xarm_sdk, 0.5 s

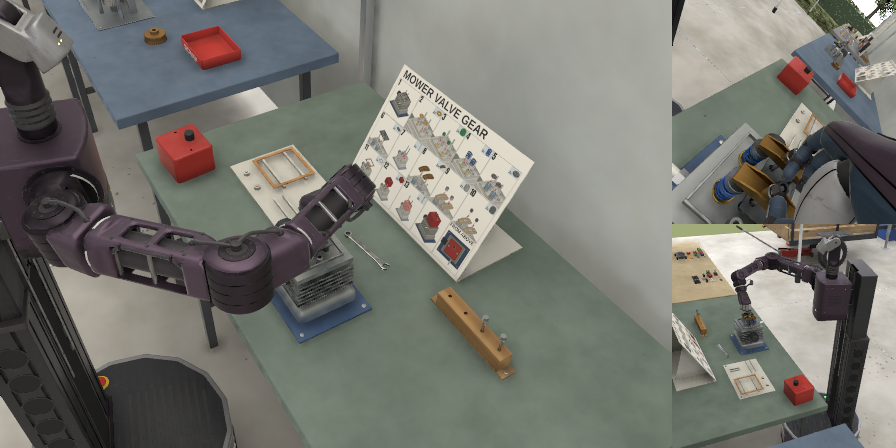R 478 -109 190, 0 -1 -100, -30 95 -1, 8, tips 14 24 90, 15 54 92, 6 36 62, -8 33 55, -18 33 50. Base. Camera 269 -965 1080, 20 68 -70, 96 -27 1
arm.set_servo_cartesian([478.1, -108.7, 189.7, -179.5, 0.1, -162.3])
arm.set_gripper_position(88)
arm.move_thumb(14.4, 24.3, 90.1)
arm.move_index(14.5, 54.4, 91.6)
arm.move_middle(5.6, 36.1, 61.9)
arm.move_ring(-8.0, 33.3, 55.3)
arm.move_little(-18.0, 32.8, 50.0)
base.move(0.0, 0.0, 0.0)

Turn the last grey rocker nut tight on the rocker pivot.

arm.set_servo_cartesian([478.2, -108.4, 189.9, -179.6, 0.0, -161.0])
arm.set_gripper_position(19)
arm.move_thumb(14.4, 24.8, 90.3)
arm.move_index(15.3, 45.0, 91.8)
arm.move_middle(5.6, 36.2, 62.0)
arm.move_little(-17.5, 32.7, 49.5)
base.move(0.0, 0.1, 0.0)
